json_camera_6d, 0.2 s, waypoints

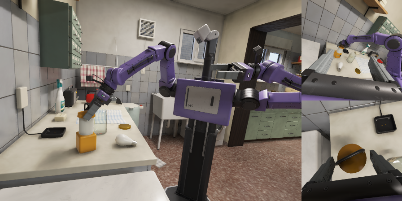R -282 58 683, -60 80 -5, -35 -20 92, 94. L 272 -124 631, -100 -4 8, 9 -47 88, 94. Camera 373, 9 -98 -17
{"right": {"position": [-0.282, 0.058, 0.683], "rotation": [-0.720, -0.569, -0.396, -0.347, -0.199, 0.916], "gripper": 0.094}, "left": {"position": [0.272, -0.124, 0.631], "rotation": [-0.008, -0.879, -0.476, 0.091, -0.475, 0.875], "gripper": 0.094}}

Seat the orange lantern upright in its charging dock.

{"right": {"position": [-0.289, 0.068, 0.682], "rotation": [-0.718, -0.572, -0.396, -0.348, -0.197, 0.916], "gripper": 0.094}, "left": {"position": [0.272, -0.124, 0.631], "rotation": [-0.007, -0.879, -0.476, 0.091, -0.474, 0.876], "gripper": 0.094}}
